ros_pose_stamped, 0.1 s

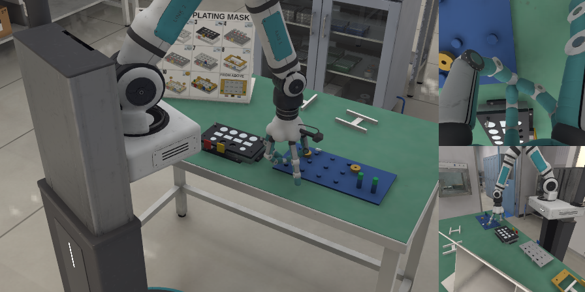R 438 -118 34, 0 0 -100, -75 67 0, 12, tips 0 -14 133, 97 -32 141, 8 11 133, -8 12 132, -97 -31 141. Base. Camera -474 -977 919, 52 65 -56, 78 -63 -1
pose: {position: {x: 0.4376, y: -0.1180, z: 0.0337}, orientation: {x: -0.408, y: 0.913, z: 0.000, w: 0.001}}
gripper: {position: 0.0123}
thumb: {thumb_x: 0.0000, thumb_y: -0.0139, thumb_z: 0.1327}
index: {index_x: 0.0969, index_y: -0.0316, index_z: 0.1413}
middle: {middle_x: 0.0083, middle_y: 0.0113, middle_z: 0.1327}
ring: {ring_x: -0.0084, ring_y: 0.0118, ring_z: 0.1325}
little: {little_x: -0.0975, little_y: -0.0314, little_z: 0.1413}
base: {forward: 0.0000, left: 0.0000, turn_left: 0.000}

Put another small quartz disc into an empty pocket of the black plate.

pose: {position: {x: 0.4252, y: -0.0794, z: 0.0530}, orientation: {x: -0.344, y: 0.939, z: 0.000, w: 0.001}}
gripper: {position: 0.0000}
thumb: {thumb_x: 0.0000, thumb_y: -0.0105, thumb_z: 0.1306}
index: {index_x: 0.0947, index_y: -0.0312, index_z: 0.1422}
middle: {middle_x: 0.0061, middle_y: 0.0084, middle_z: 0.1307}
ring: {ring_x: -0.0064, ring_y: 0.0097, ring_z: 0.1305}
little: {little_x: -0.0965, little_y: -0.0314, little_z: 0.1413}
